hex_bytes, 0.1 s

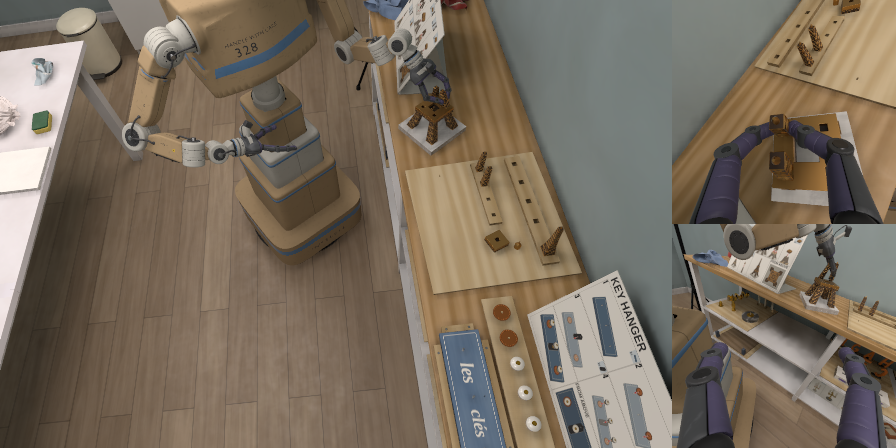R -301 1257 1092, 82 33 47, 54 -19 -82, 126, tips 0 -74 146, 0 74 147. L 244 1225 1190, 59 68 -44, -75 25 -62, 10, tips 0 11 146, 0 -15 146. Base. Camera 1381, -8 86 51, 100 9 0

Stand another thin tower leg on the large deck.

8008008008008008000008008008008008008007E880A80D800800800FFF800800800800800800800800800
